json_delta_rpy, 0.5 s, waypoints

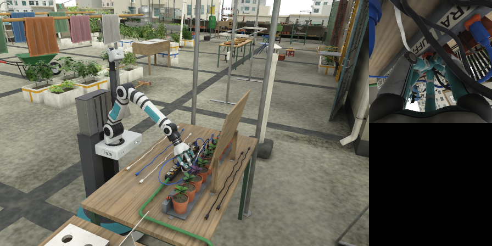R 735 -141 90, 63 -17 -76, 75 -13 65, 6, tips 0 -5 137, 10 -4 145, 12 5 142, -10 13 141, -10 -2 145. Base. Camera 1270 -1427 983, -38 83 -40, 91 42 3

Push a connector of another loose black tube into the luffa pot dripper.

{"arm": {"position": {"x": -2.7, "y": 1.3, "z": 0.4}, "rotation": {"roll": 0.1, "pitch": 0.9, "yaw": 0.0}, "grip": 0.24, "thumb": {"thumb_x": 0.0, "thumb_y": -22.3, "thumb_z": 9.9}, "index": {"index_x": 16.3, "index_y": -4.7, "index_z": 2.0}, "middle": {"middle_x": 5.6, "middle_y": 18.4, "middle_z": 5.3}, "ring": {"ring_x": -7.1, "ring_y": 10.7, "ring_z": 6.0}, "little": {"little_x": -18.9, "little_y": -7.2, "little_z": 1.5}}, "base": {"forward": 0.7, "left": -0.1, "turn_left": 0.0}}
